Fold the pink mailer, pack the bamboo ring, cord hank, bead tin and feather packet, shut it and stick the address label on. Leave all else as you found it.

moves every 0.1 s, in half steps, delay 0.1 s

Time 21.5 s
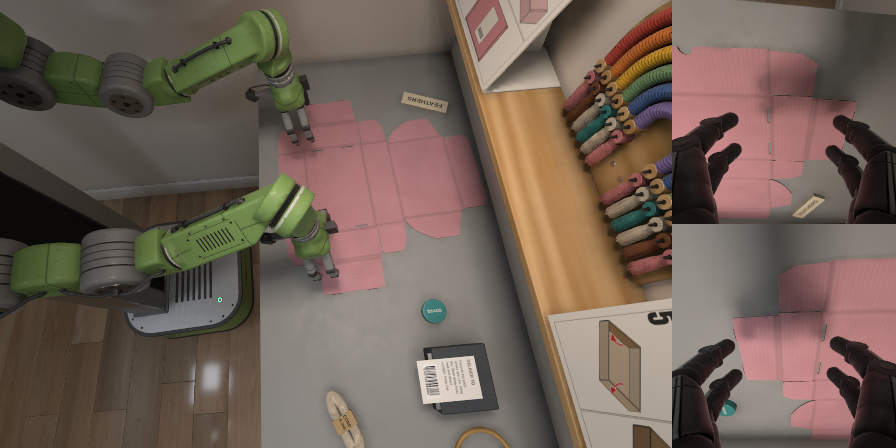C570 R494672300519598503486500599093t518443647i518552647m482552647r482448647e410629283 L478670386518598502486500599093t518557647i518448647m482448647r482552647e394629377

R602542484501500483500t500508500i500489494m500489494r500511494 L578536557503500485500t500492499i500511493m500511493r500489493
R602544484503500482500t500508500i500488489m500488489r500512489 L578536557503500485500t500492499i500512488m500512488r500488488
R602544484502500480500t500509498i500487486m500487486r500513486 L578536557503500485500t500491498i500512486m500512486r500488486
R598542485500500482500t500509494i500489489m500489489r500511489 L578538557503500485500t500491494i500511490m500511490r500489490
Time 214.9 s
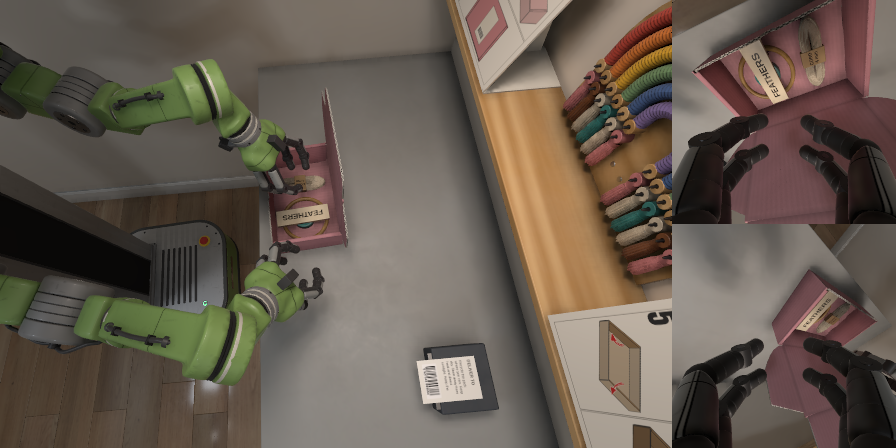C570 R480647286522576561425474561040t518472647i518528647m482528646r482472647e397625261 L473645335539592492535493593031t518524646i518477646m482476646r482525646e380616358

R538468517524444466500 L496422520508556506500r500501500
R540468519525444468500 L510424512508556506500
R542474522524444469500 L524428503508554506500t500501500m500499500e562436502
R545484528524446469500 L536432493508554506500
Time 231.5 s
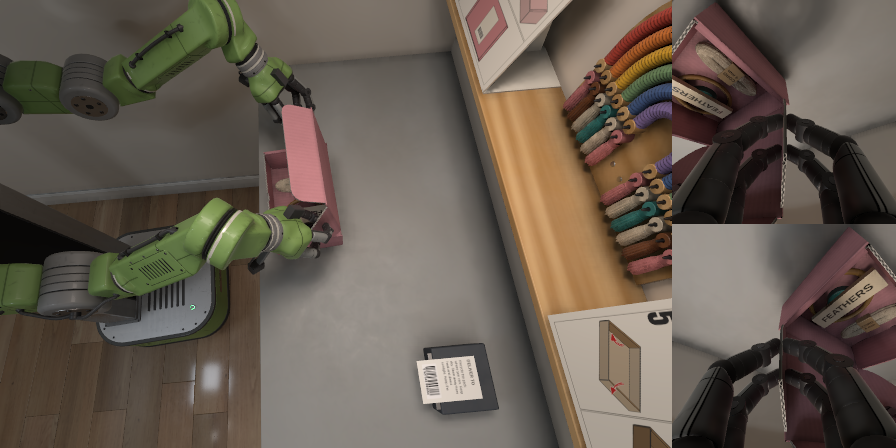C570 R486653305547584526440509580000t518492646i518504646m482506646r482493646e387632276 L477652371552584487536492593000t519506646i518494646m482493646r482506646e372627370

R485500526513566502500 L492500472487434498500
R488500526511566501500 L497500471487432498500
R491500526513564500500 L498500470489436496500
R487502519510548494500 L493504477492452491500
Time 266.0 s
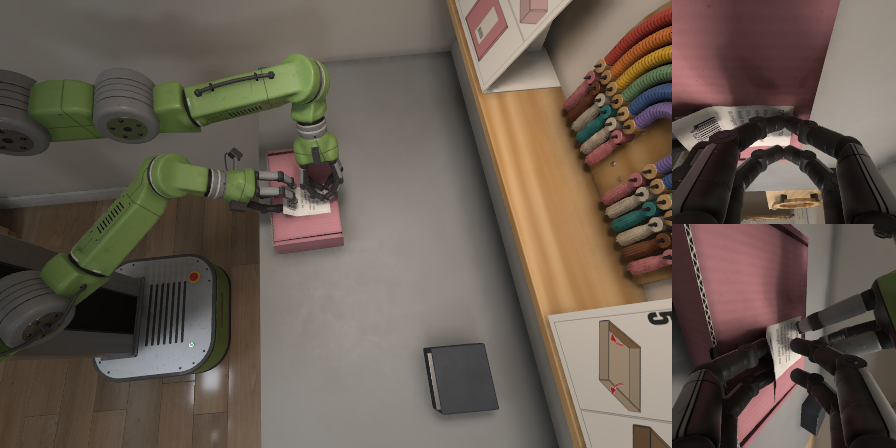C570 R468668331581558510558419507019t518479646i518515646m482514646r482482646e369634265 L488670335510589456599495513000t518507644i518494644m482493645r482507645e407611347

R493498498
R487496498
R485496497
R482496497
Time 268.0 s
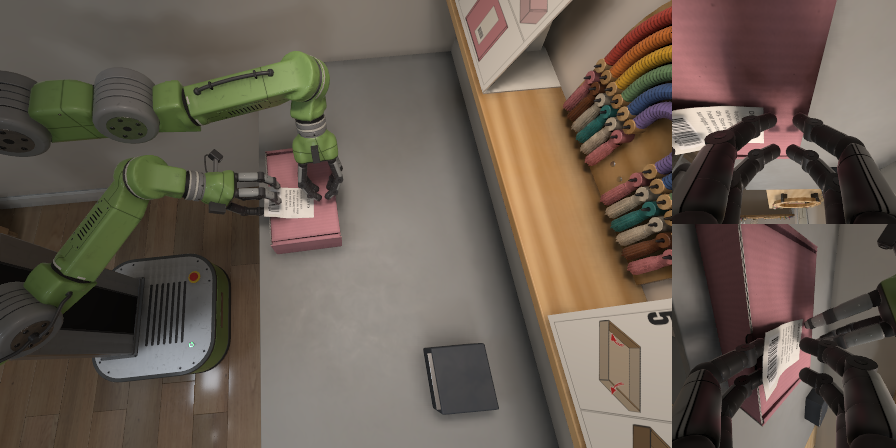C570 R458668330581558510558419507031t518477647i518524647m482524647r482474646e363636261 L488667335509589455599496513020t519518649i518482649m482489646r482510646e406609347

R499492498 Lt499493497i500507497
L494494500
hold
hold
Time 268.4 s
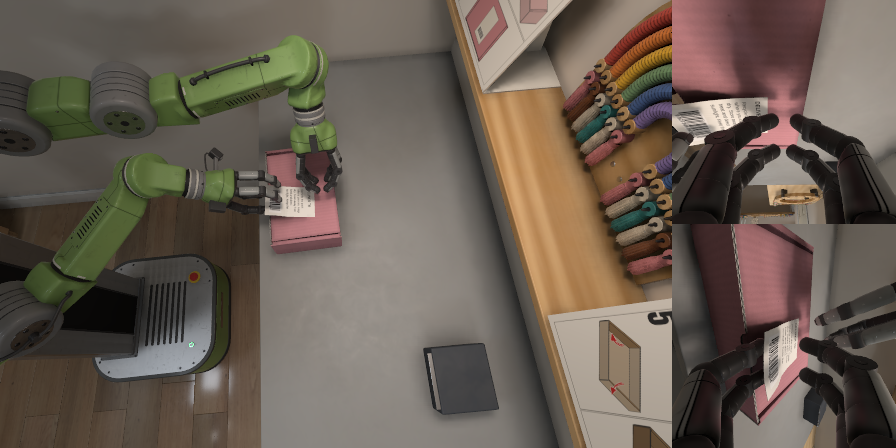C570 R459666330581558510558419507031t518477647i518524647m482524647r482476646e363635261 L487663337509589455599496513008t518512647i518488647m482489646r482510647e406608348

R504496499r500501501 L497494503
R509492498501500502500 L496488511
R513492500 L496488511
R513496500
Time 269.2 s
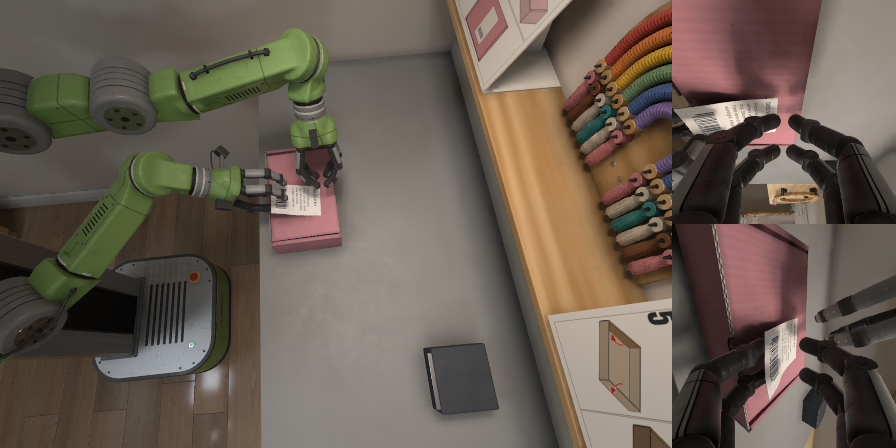C570 R462666330580559510558419507031t518477647i518524647m482524647r482477647e365634262 L488661339509589455599497513007t518511647i518488647m482489646r482510647e406607349

Rr500499499
R497498497 L496498495
R499498493 L496498493 B500502500
R498498489 L498498489 B501504500
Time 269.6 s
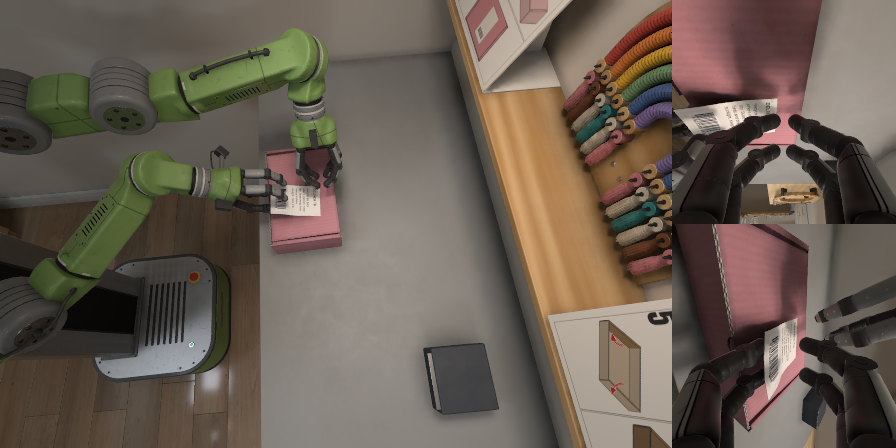C570 R462666330580559510558419507031t518477647i518524647m482524647r482476646e365634262 L487661338509589455599497513007t518511647i518488647m482489646r482510647e406607349

R498498486 L497498487 B501506500
R498500486 L497498484 B501508500
R497500481 L497500481 B501510500
R497498479 L497498479 B501511500
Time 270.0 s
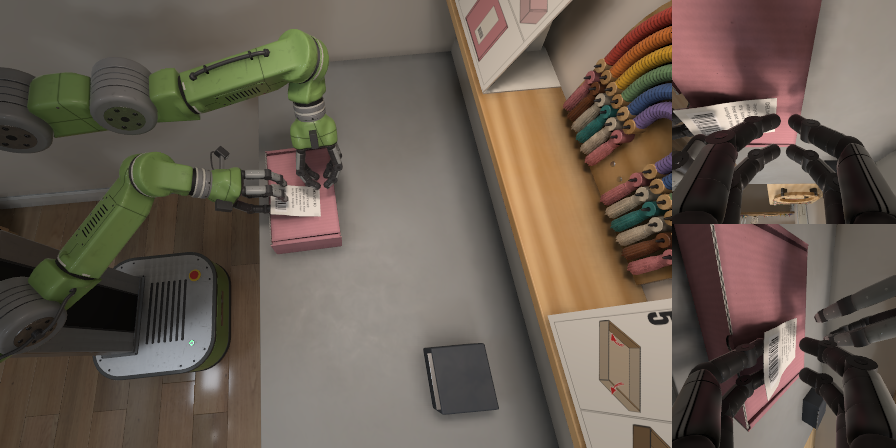C570 R462666330580559510558419507031t518477647i518524647m482524647r482476646e364635263 L488661338509589455599497513007t518511647i518488647m482489646r482510647e406608350

R499498474 L496498474 B501512500
R499500472 L497496471 B501513500
R497500469 L497498469 B501515500
R498498470 L497498469 B502516500
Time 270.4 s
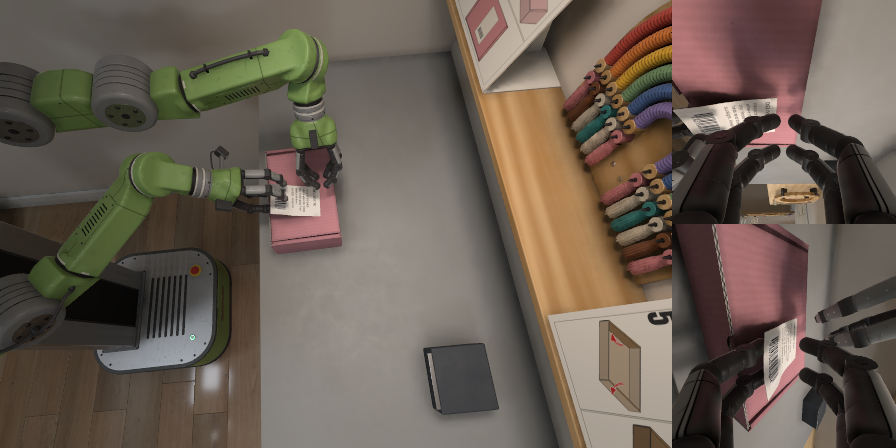C570 R462666330580559510558419507031t518477647i518524647m482524647r482476646e362636265 L487661338509589455599497513007t518511647i518488647m482489646r482510647e406609353

R498498467 L497498466 B502516500
R500500466r500500501 L498498467 B502516500
R498500464 L498500464 B501517500
R497498466 L497498463 B502518500
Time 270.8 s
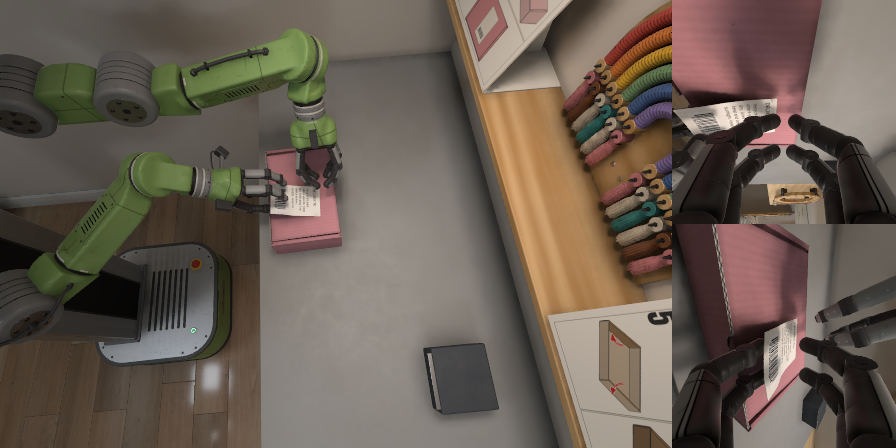C570 R462666330580559510558419507031t518477647i518524647m482524647r482476647e360637267 L488661338509589455599497513007t518511647i518488647m482489646r482510647e405610357

R497498466 L497498466 B502517500
R498500467 L497496469 B502517500
R501498467 L498498467 B501516500
R500498469 L497498469 B501515500
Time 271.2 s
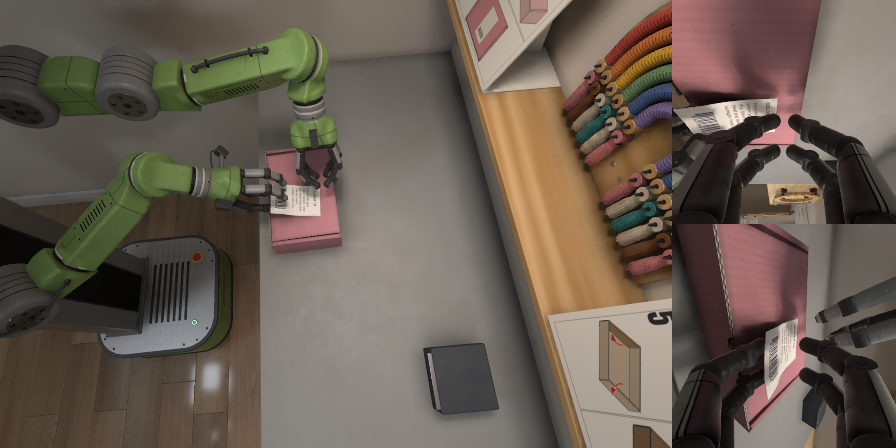C570 R462666331580559510558419507031t518477647i518524647m482524647r482476647e357638270 L488661339509589455599497513007t518511647i518488647m482489646r482510647e405611360

R498498470 L495498470 B501514500
R497500471r500501499 L497498471 B502514500
R499500474 L498498476 B501512500
R499500477 L499500480 B501511500
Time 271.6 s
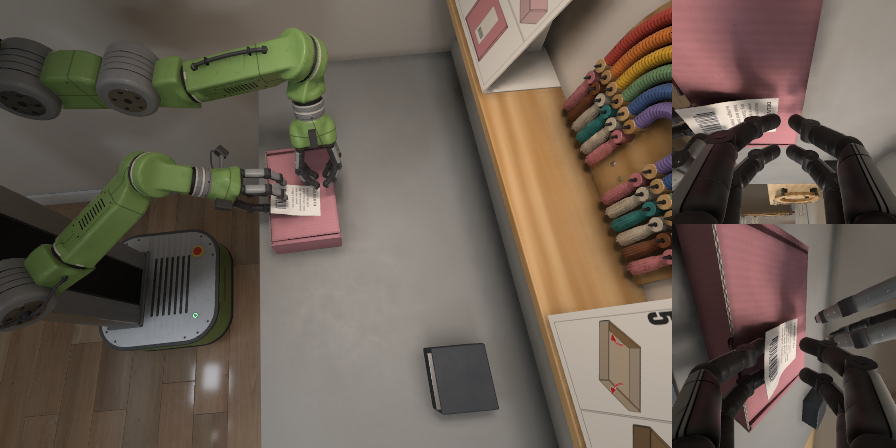C570 R462666331580559510558419507031t518477647i518524647m482524647r482476647e355639272 L487661339509589455599496513007t518511647i518488647m482489646r482510647e405611363

R499498480 L497500481 B501509500
R497498484r500499500 L497496484 B501508500
R498498489 L497498487 B500506500
L498498491
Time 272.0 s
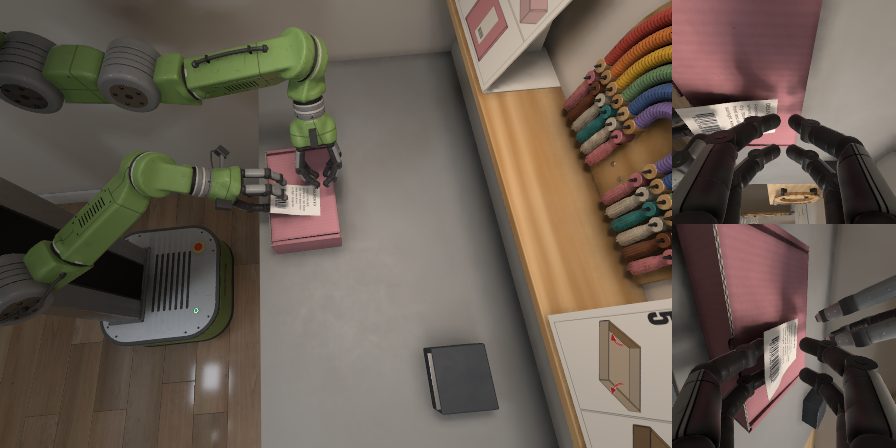C570 R462666331580559510558419507031t518477647i518524647m482524647r482477646e354639274 L487661339509589455599497513007t518511647i518488647m482489646r482510647e404612365

R499498496 L498498494 B501502500
hold
hold
hold
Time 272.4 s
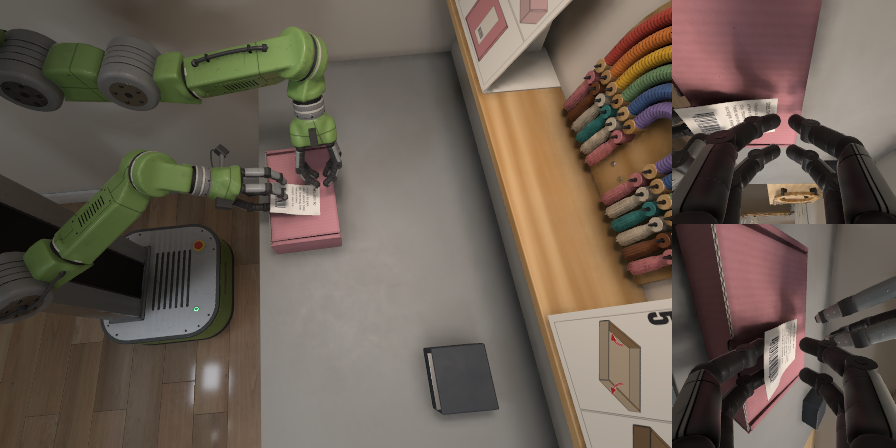C570 R462666331580559510558419507031t518477647i518524647m482524647r482476646e354639275 L488661339509589455599497513007t518511647i518488647m482489646r482510647e405611366

hold
Ri500499500m500499500r500501501 L496498498
R500500500 L496502495508500501500
R503500500500498500500t500502500i500497500m500497500r500499500 L498506491517500501500
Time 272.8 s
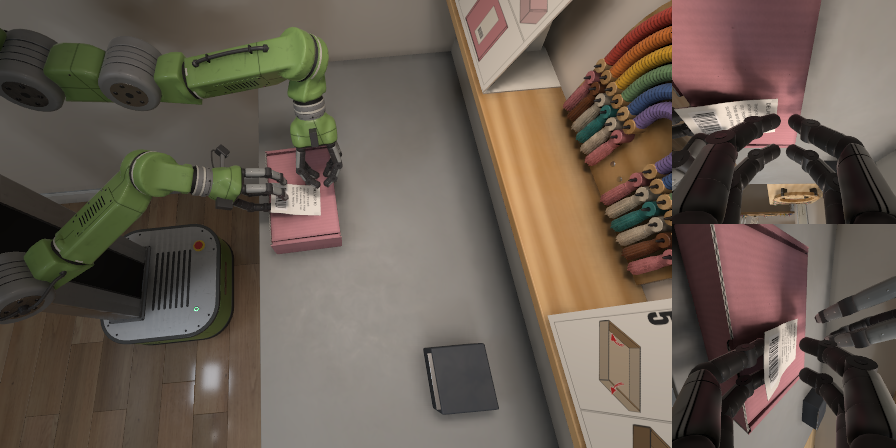C570 R462665331580559510558419507031t518477647i518524647m482524647r482476647e354639275 L487661339509589455599497513007t518511647i518488647m482489646r482510647e405611365

R504502499t500505498i500494498m500494498r500506498 L497510487525500502500
R506502498500496500500t500510497i500487496m500487496r500513496 L494512484530498504500
R507502499500496500500t500515494i500479492m500479492r500522492 L494514481532498504500
R506500500500496500500t500518492i500475488m500475488r500526488 L496514483532500504500
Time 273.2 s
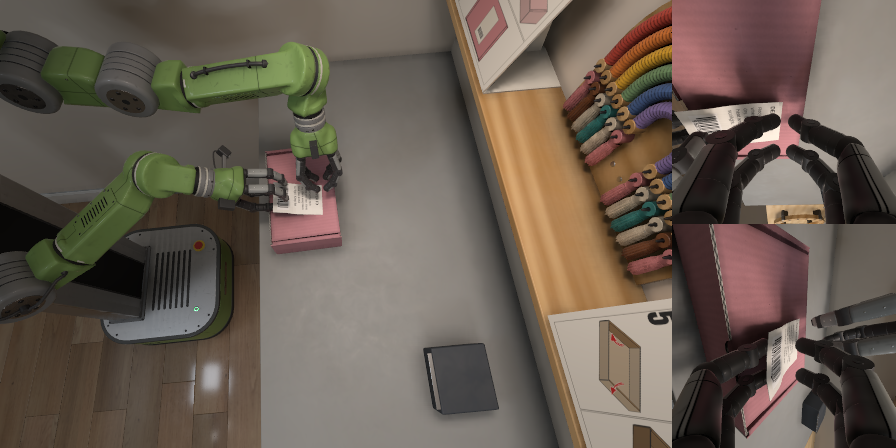C570 R464666331580559512558419509015t518484645i518515644m482515644r482484645e354639275 L487664337507596472599497513007t518511647i518488647m482489646r482510647e406610358

R506502500500496500500t500513494i500482491m500482491r500519491 L496514483534500503500
R506504500500496500500t500509497i500489496m500487495r500512495 L494514484532500504500
R506502500502496499500t500506500i500493499m500491498r500508498 L494510487527500503500
Rt500504500i500495499m500493498r500506499 L498504491517500501500
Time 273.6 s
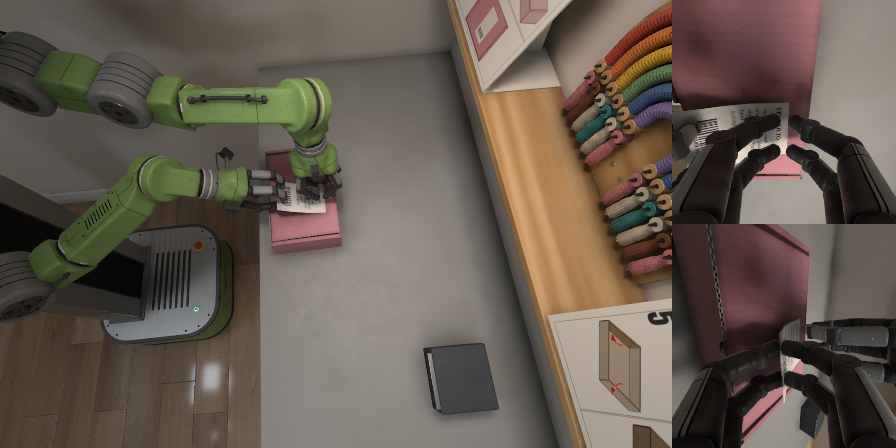C570 R465667331580559514558419510000t518492642i518504641m482506641r482494641e355639275 L486668334504600494599497512007t518511647i518488647m482489646r482510647e408606350

R500500500500498500500t500501500i500498499m500497499r500503499 L496502495510500499500
Rt500499500i500501500m500501500r500500501
Rt500497501i500504501m500503501r500497501
Rt500496502i500506503m500505502r500495502
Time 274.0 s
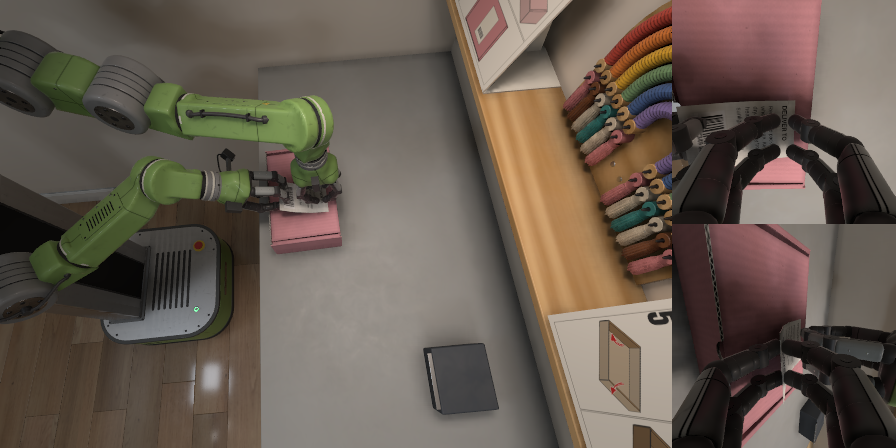C570 R466667331579559515558419511000t518492643i518506642m482507642r482493643e355639275 L486668333504600501599496511007t518511647i518488647m482489646r482510647e408606349

Rt500495502i500507503m500506503r500494502
Ri500506502m500506502r500494502
Rt500497501i500505502m500505502r500495502
Rt500497501m500504501r500496501
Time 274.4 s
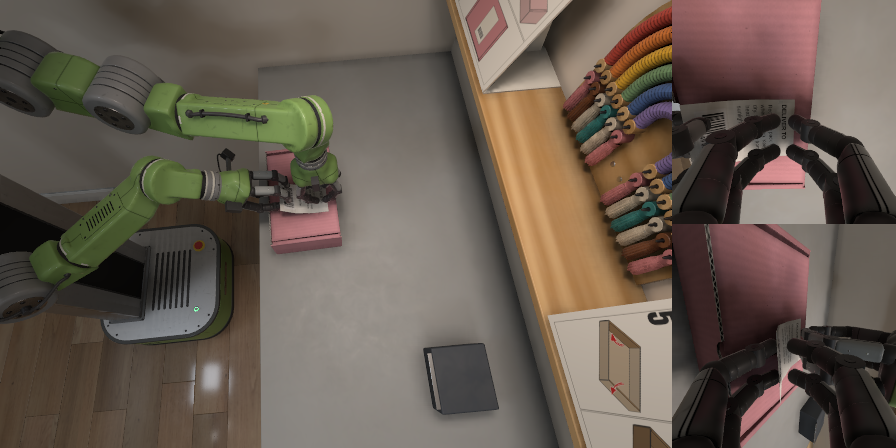C570 R466667331579559515558419511009t518487645i518513645m482513645r482487645e355639275 L486668333504600501599496511007t518511647i518488647m482489646r482510647e408606349

Rm500502500r500499500
R497498503t500499500i500499500m500499500r500502499 L497500503
Rt500502500i500497499m500497499r500504499
Rt500504499i500495498m500495499r500506498
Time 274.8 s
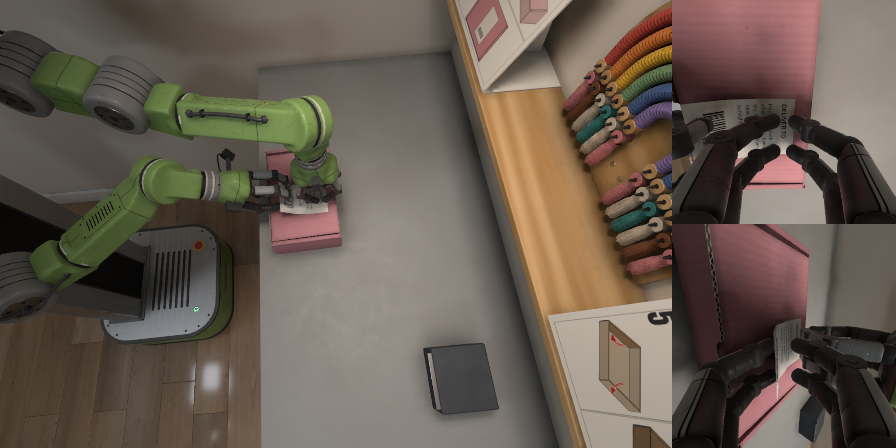C570 R466667332579559515558419511013t518485646i518514646m482515645r482485645e355639275 L486668334504600501599496511007t518511647i518488647m482489646r482510647e408606349

Rm500495498r500506498
Rt500502499i500497499m500497499r500504499
Rt500500501i500500501m500500501r500500501 L494504500
Rt500499501i500502501m500502501r500498501 L492514499
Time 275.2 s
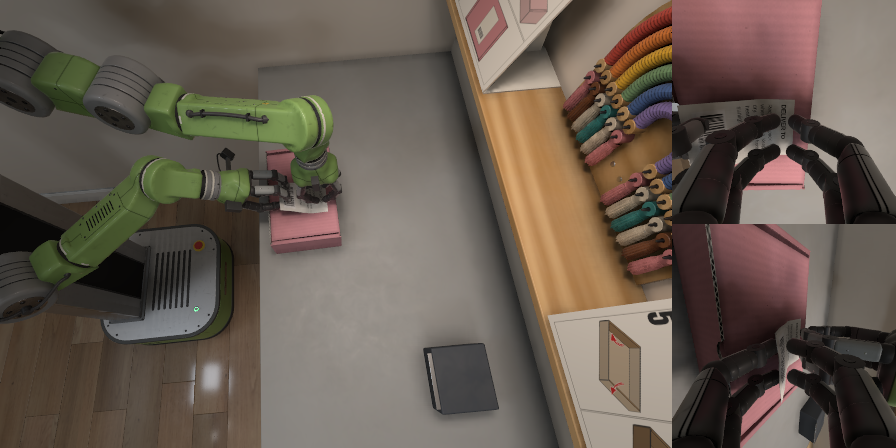C570 R466667332579559515558419511005t518489645i518510644m482510644r482490644e355639275 L486668334504600501599496511007t518511647i518488647m482489646r482510647e408606349

Rm500503501r500497501 L490520498
Rm500501501r500498501 L494520500
Ri500501501m500501501r500498501 L497518500
Rt500499501m500501501 L497516500
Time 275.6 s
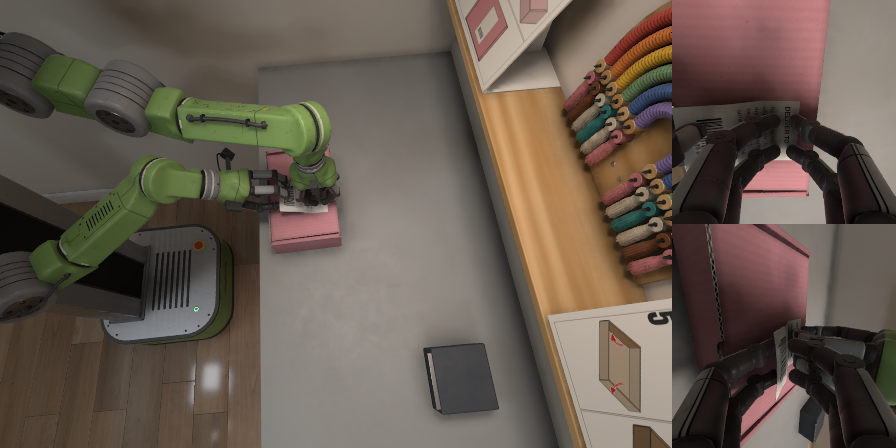C570 R465667332579559515558419511008t518488646i518512645m482513646r482488645e355639275 L486672333504600501599496511007t518511647i518489646m482489646r482510646e408608349

Ri500501501 L496518501r500501500
L496518501m500500501
hold
hold
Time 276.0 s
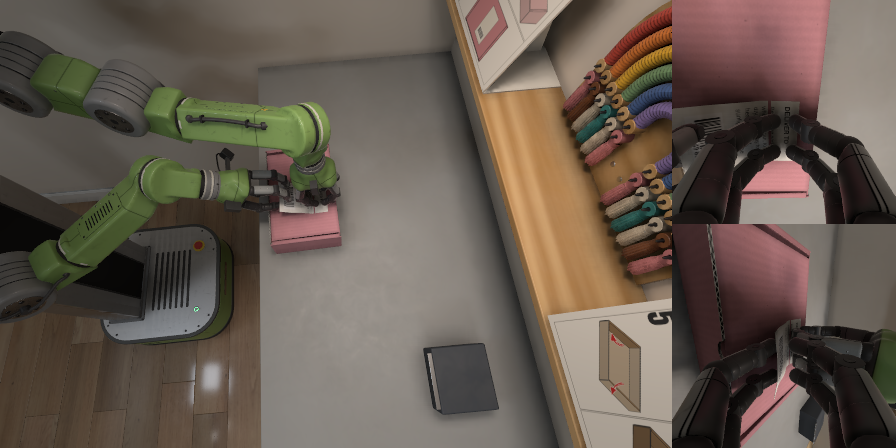C570 R465667332579559515558419511009t518487647i518513646m482513646r482487646e355639275 L486672333504600501599495511007t518511646i518489646m482489646r482510646e408608349

R497502500500494500500m500501500r500499500 Lr500502501
R497506500500490500500
R496506498500486500500 Li500501501
R496506498500486500500
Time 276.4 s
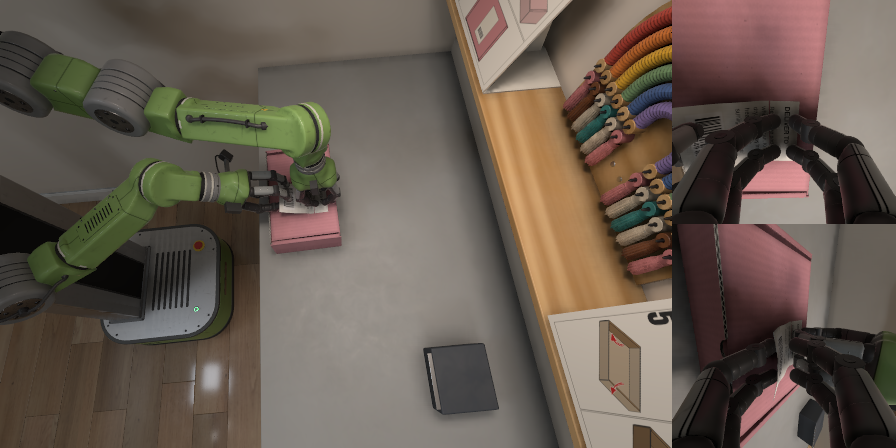C570 R465668332579559519557419513010t518487647i518513646m482514646r482486646e354639274 L486672333504600501599496511007t518511646i518489646m482489646r482510646e408608349

R493504498500484500500 Lt500499500
R490502498500484500500 Lm500499501r500502501
R487498498500484500500 Lt500499501m500499502
R483498499500486500500
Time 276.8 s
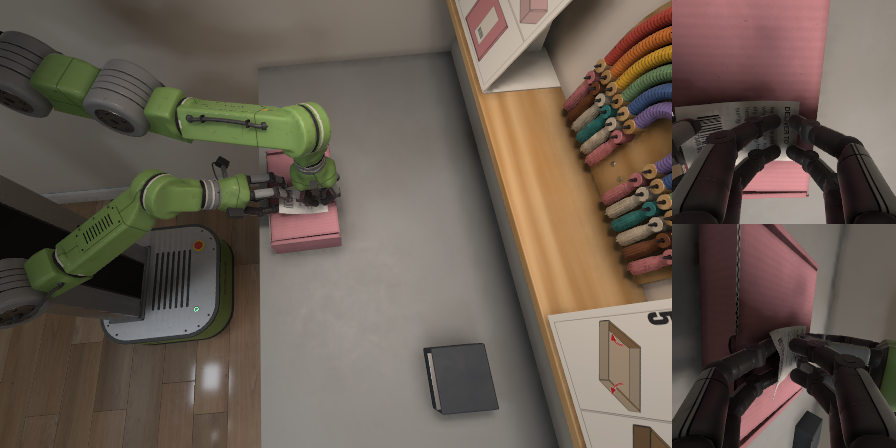C570 R464669331576559527555419519011t518486648i518513646m482514646r482487646e352640271 L486672333504600501599496511006t518511646i518489646m482489646r482510646e408608349

R480498498500490500500 L496518501
R485496497500492500500t500498499i500503500m500502500r500499500 Li500500501r500502501
R493500498t500497500
hold
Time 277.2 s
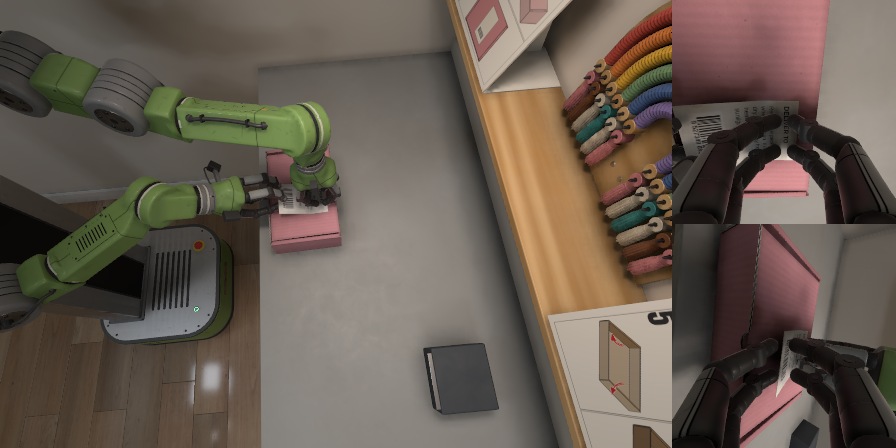C570 R461668331574558533554419523012t518486646i518514646m482515646r482485646e350640270 L486672333504600501599495511005t518510647i518490647m482490647r482512647e408608349

Lt501501500
Li500499501
Lm500498501
Lt500501500
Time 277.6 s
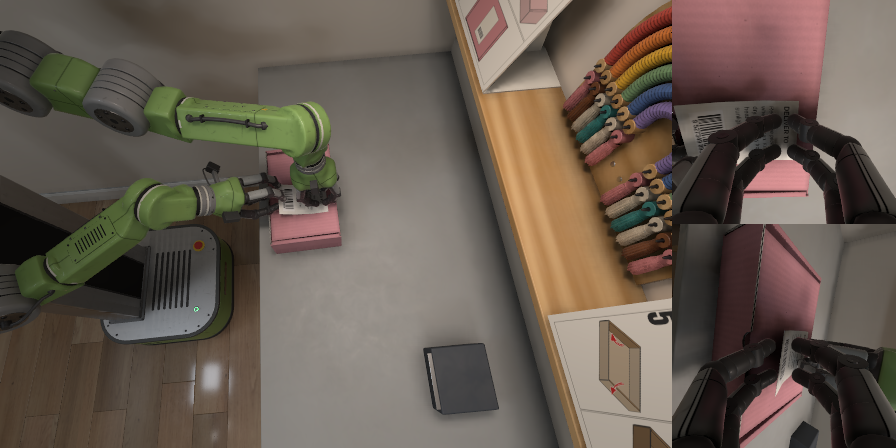C570 R461668331574559533554419523015t518484647i518516646m482516646r482485646e350640270 L486672333504600500599496511005t519510647i518490647m482490647r482512647e408608349

hold
R503502500 Li500498501
Lm500497501r500501500
hold
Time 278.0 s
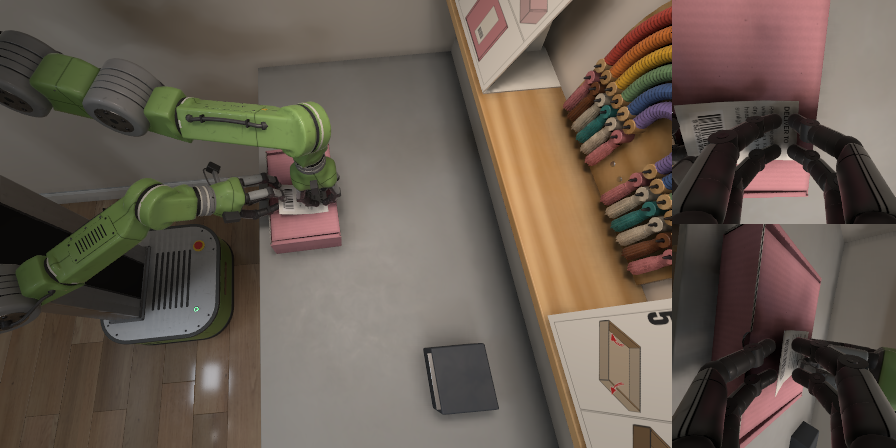C570 R461669331574559533554419523015t518484647i518516646m482516646r482485646e350640270 L486672333504600500599496512005t519511647i518490647m482490647r482512647e408608349

Lr500500501
Li500498501
R497498500 Lt499501499
R493498498500496500500 Li500498501
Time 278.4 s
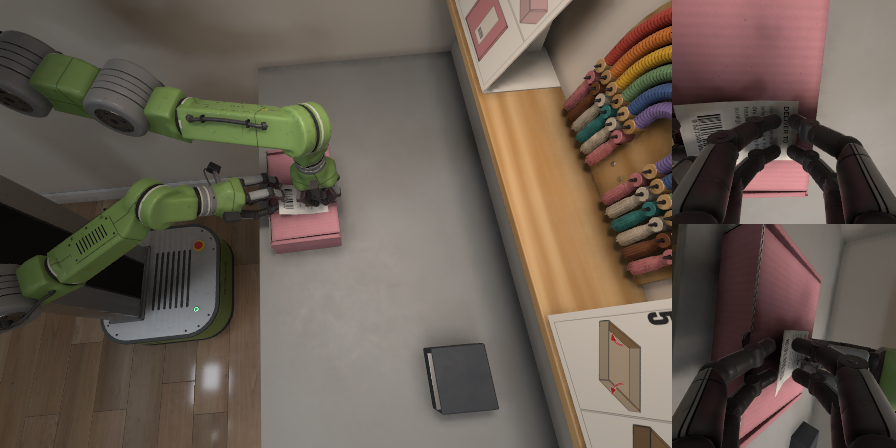C570 R461669331574559533554419523015t518484647i518516646m482516646r482485646e350640270 L486672333505600500599495512006t519511647i518489647m482489646r482511647e408608349

R489498493500492500500 L494518502500500503500t499500500i500498501r500501500
R487498490500486500500
R488494484500480500500
R491492474500474500500 Lt501500500
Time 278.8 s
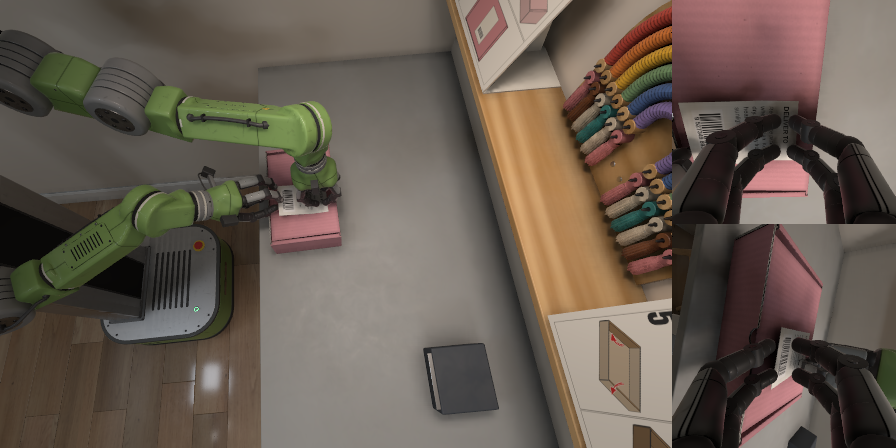C570 R458668329571559540551419528015t518484647i518516646m482516646r482485646e347639268 L486672333504600500599496512006t518511646i518489646m482489646r482511646e408607349

R496490461498468501500
R500486450500464500500
R506482439500462500500
R513480429500462500500 Lm500497502
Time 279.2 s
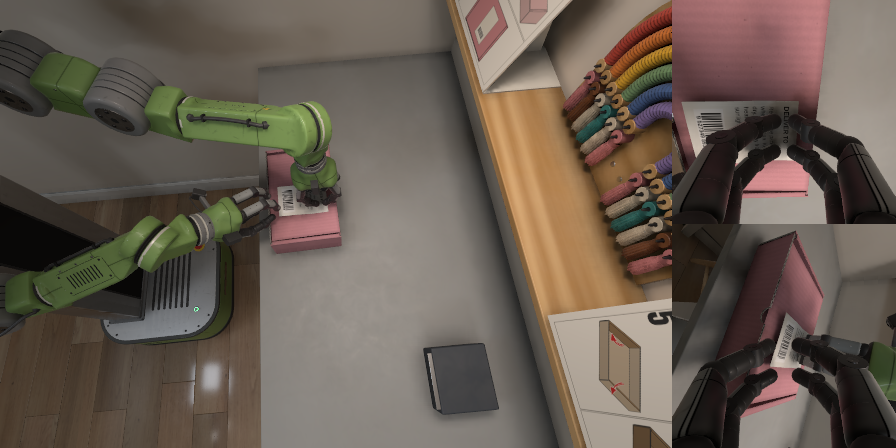C570 R458665320559559555543419540015t518484647i518516646m482516646r482485646e347639267 L486672333504600500599496512006t519511646i518489646m482489646r482511646e408607349

R523474425498472501500 Lt500500501r500500501
R530472424495494504500 Li500497502
R541474428494510508500
R549482434492516509500
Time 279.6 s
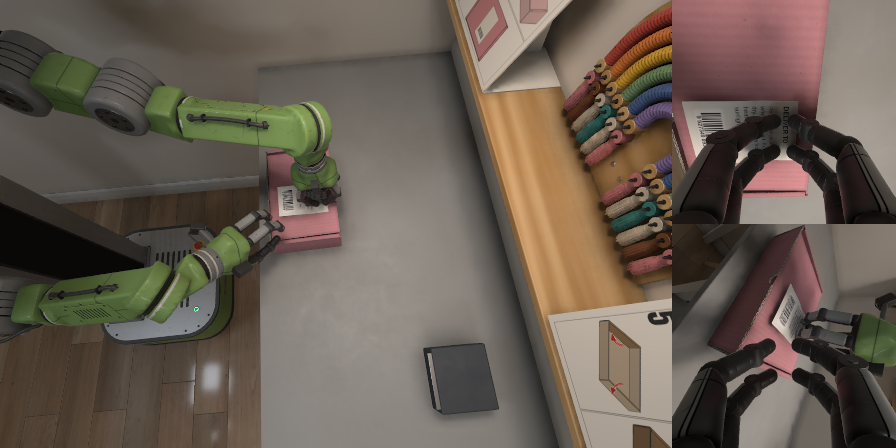C570 R463660304553561559541421545015t518484647i518516646m482516646r482485646e355637266 L486672333504600500599496512006t519511647i518489647m482489647r482511647e408607349

R556484436491516508500
R559486439491516508500
R560486441492516507500
R560488441492518507500
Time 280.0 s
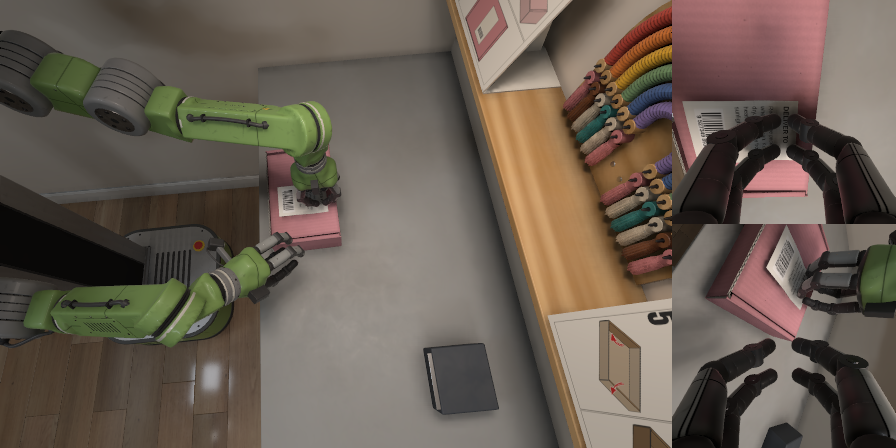C570 R475657291555567550550426544015t518484647i518516646m482516646r482485646e366633265 L486672333504600500599496512006t519511647i518489647m482489647r482511647e408607349

R548490448494514505500
R529492467 Lt499501500r500501500
R513496484
hold
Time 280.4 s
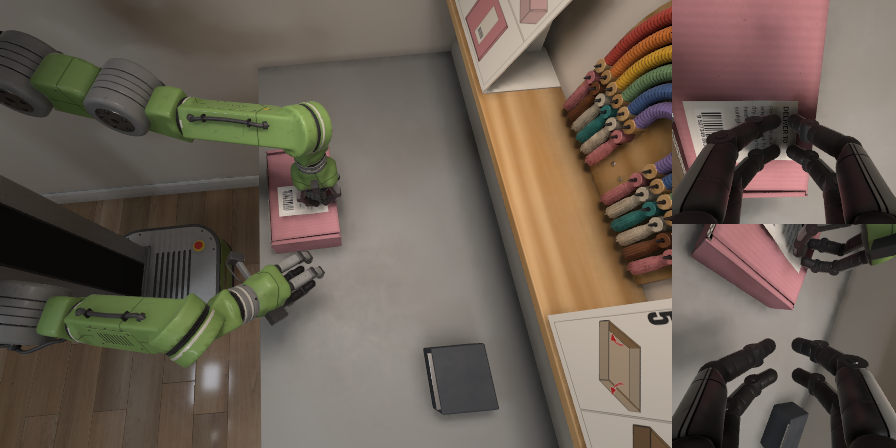C570 R483656283556569545555428543015t518484647i518516646m482516646r482485646e373630263 L486672333504600500599496512006t518511647i518489647m482489647r482511647e408607349

hold
R501500502
R501500502
L493518501t500504500i500494501m500494501r500504500
L490516501i500493501m500493501
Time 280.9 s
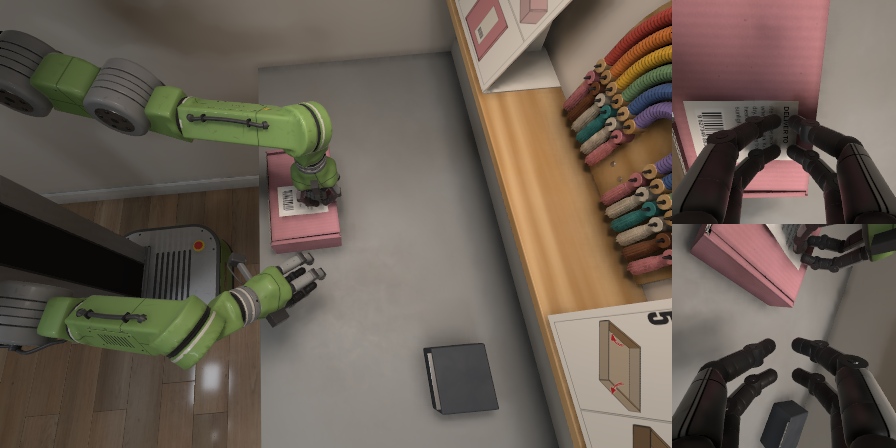C570 R483656283557569545555428543015t518484647i518516646m482516646r482485646e373630263 L486672333504600500599496512006t518511647i518489647m482489647r482511647e408607349

L487516500t501507500i500489501m500490501r500507500
L486514502t501507501i500488502m500489502r500508501
L484514500t501510501i500486502m500486502r500510501
L486514502t500509501i500487502m500486502r500510501
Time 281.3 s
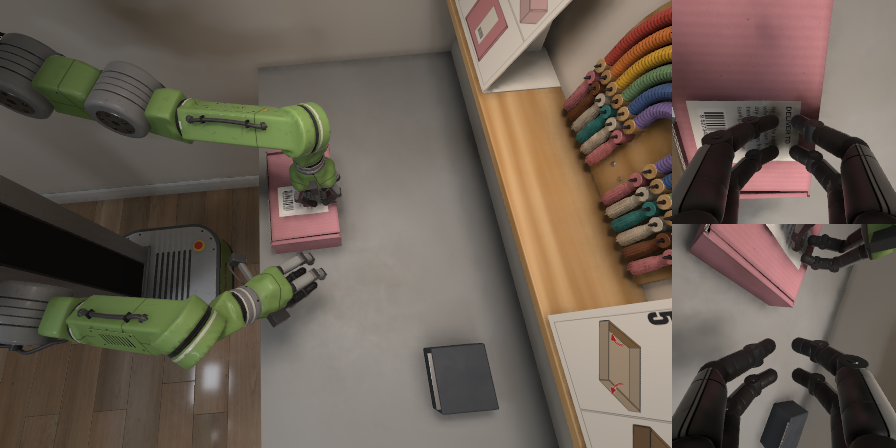C570 R483656283557569545555428543015t518484647i518516646m482516646r482485646e373630263 L485672333504600500599496512015t519516646i518485646m482485646r482516646e406609349

L486514502t500510500i500485502m500484502r500511501
L486514502t500504500i500486502m500486502r500510501
L486516502t500503500i500483502m500484502r500511501
L484516500t499500500m500485502r500503500
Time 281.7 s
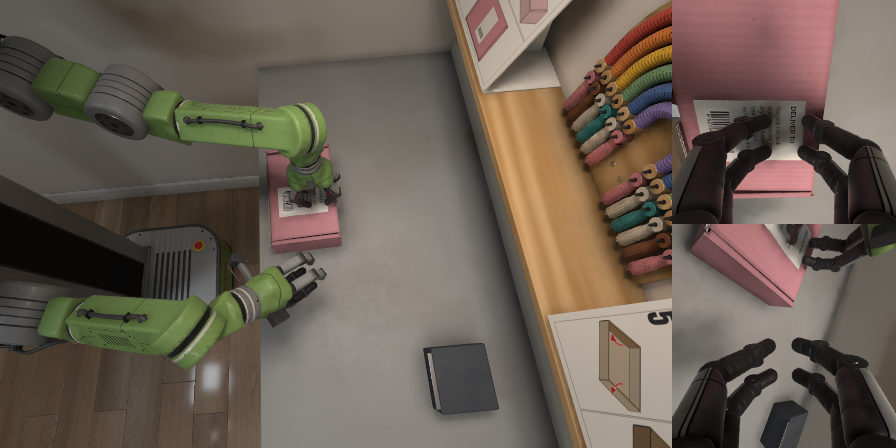C570 R483656283557569545555428543015t518484647i518516646m482516646r482485646e373630263 L484672333504600500599496512032t519526646i518478646m482477646r482527647e405611349

L483516502t500502500i500482502m500483502r500502500
L484516500t500502500m500485502
L486516502t500504500i500484501m500484501r500503500
L486516502
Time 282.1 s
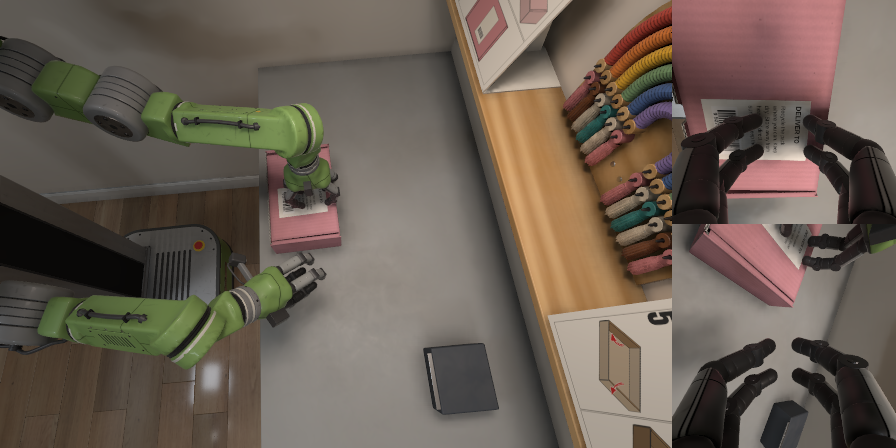C570 R483656283557569545555428543015t518484647i518516646m482516646r482485646e373630263 L482672332504600500599496512044t519527646i518468646m482468646r482530647e404612349

L486516502t500505500i500485501m500485501r500505500
L486516502i500488501
L486516502t500506500i500488500m500488500r500506499
L484516503i500490500m500490500
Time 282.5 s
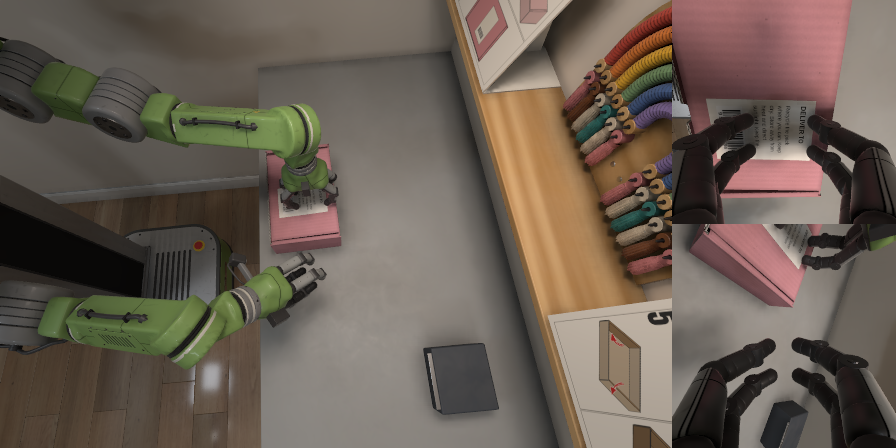C570 R483656283557569545555428543015t518484647i518516646m482516646r482485646e373630263 L481672332503600500599497512057t518532646i518459646m482460646r482535647e403613349

L486516502t500506500i500490500m500489500r500506500
L486516502i500492501m500492501r500503501
L486514502t500507501i500492501m500490501r500503501
L486516502t500505500m500492500r500503500
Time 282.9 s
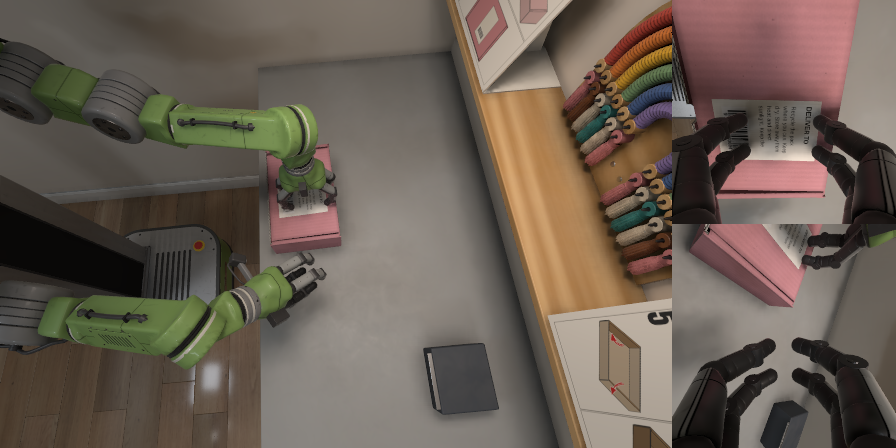C570 R483656283557569545555428543015t518484647i518516646m482516646r482485646e373630263 L479672332503600500599497512069t518539646i518453646m482454646r482541646e402614349

L486516502t500506500i500493500m500491500r500505500
L486516502m500493500
L486516502t500505500i500490500m500494500r500506500
L486516502t500503500r500505500
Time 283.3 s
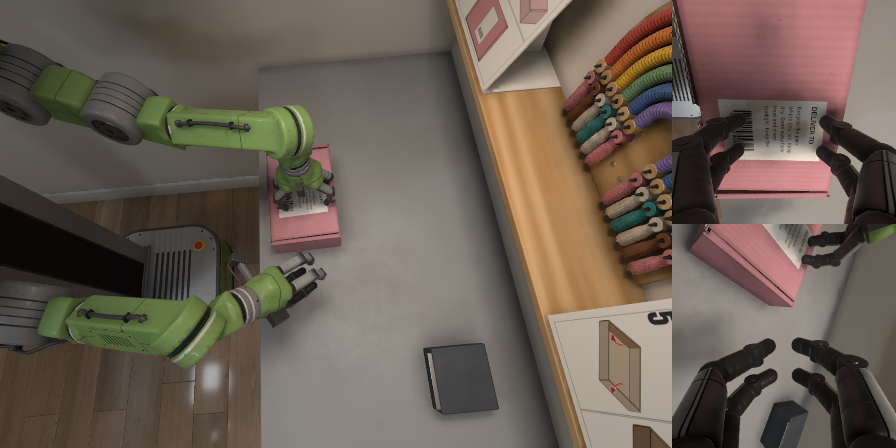C570 R483656283557569545555428543015t518484647i518516646m482516646r482485646e373630263 L478672332503600500599497512077t518545647i518452646m482448646r482546646e401615349

L486516502t500505500i500490500m500494500r500508500
L486516502m500495500r500507500
L486516502t500506500i500490500m500493500r500509500
L486514502t500505500r500508500
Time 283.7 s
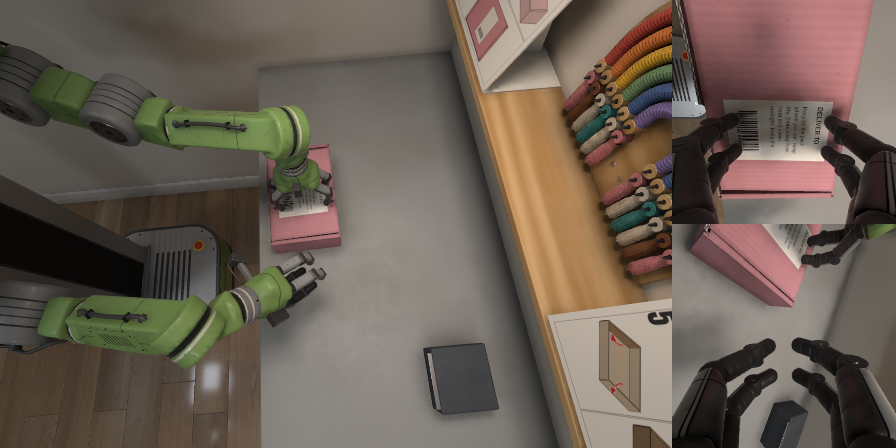C570 R483656283557569545555428543015t518484647i518516646m482516646r482485646e373630263 L476672332503600500599497512090t518550647i518444646m482446646r482551646e399616349

Lt500504500i500496500m500495500
Li500505500
Lt500499500i500502501m500499501r500501500
Lt500493500i500509502m500509501r500490501
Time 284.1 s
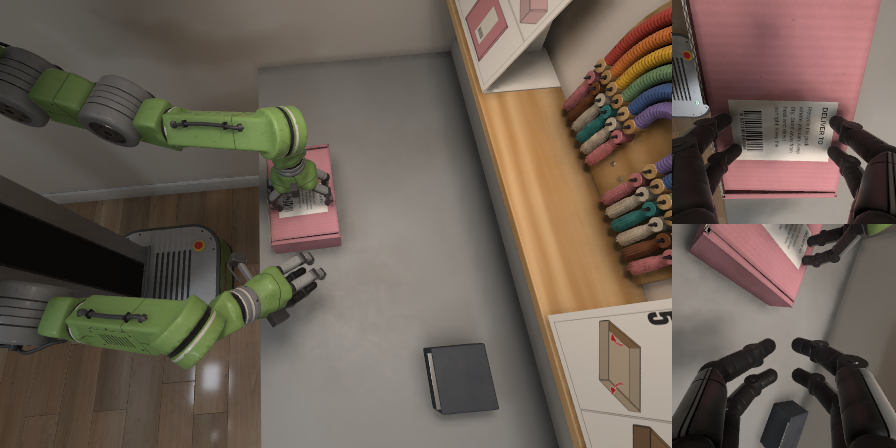C570 R483656283557569545555428543015t518484647i518516646m482516646r482485646e373630263 L476672332503600500599497512097t518554647i518441646m482445646r482557646e399616349

L493508501t500486500i500516502m500518501r500481501
L494498502t500481499i500527500m500529498r500471499
L494488502t500479499i500529500m500529498r500471499
L497482503t500489499i500517500m500513499r500484499
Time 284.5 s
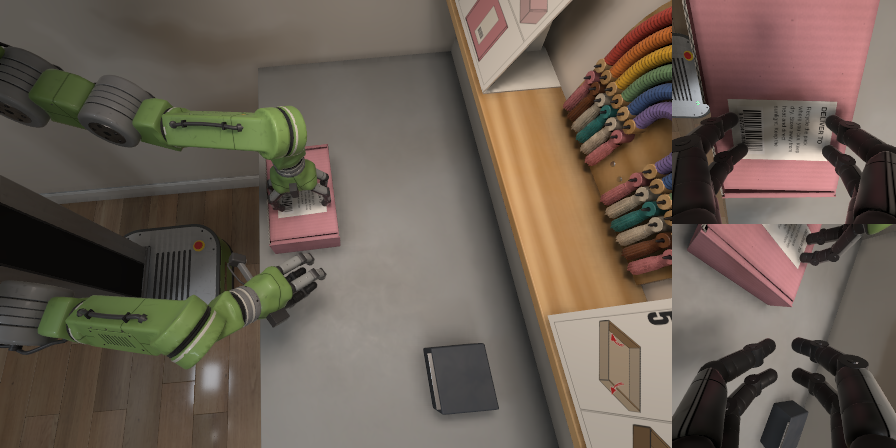C570 R483656283557569545555428543015t518484647i518516646m482516646r482485646e373630263 L475672332502600500599498512069t518540646i518455648m482465646r482541647e398616349

L498482501t500503501i500497501m500495502r500502501
Lt500515501i500485499m500479502r500521500
L496494501t500518501i500481499m500476501r500529499
Lr500527497
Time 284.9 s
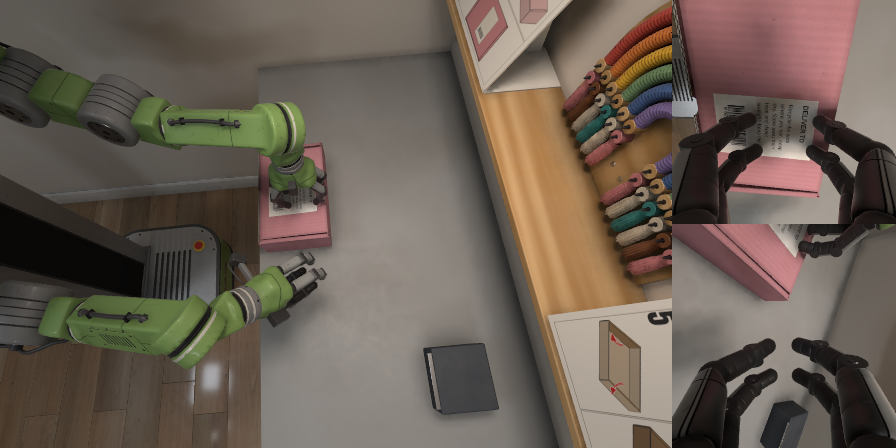C570 R483656283557569545555428543015t518484647i518516646m482516646r482485646e373630263 L475670332503600500599497512069t518543647i518458648m482461647r482541647e398616349

Lr500520496
Lt500502499r500505498
Lr500494501
L498502507t500497500i500503500m500502500r500489503
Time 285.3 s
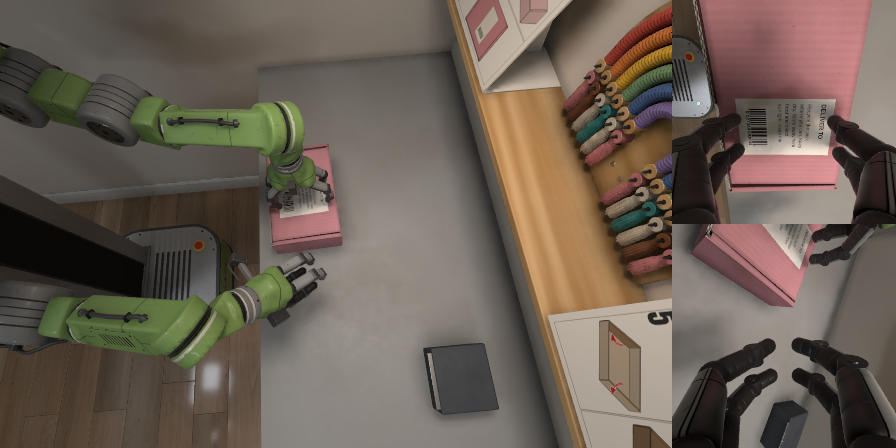C570 R483656283557569545555428543015t518484647i518516646m482516646r482485646e373630263 L475669332503600500599497512089t518553647i518447647m482448647r482562644e398616349

L500506518i500503500r500490502
L501514523m500503500
L500524516t500492500i500512500m500512500r500487501
L497524505t500502500i500501500m500501500r500499500
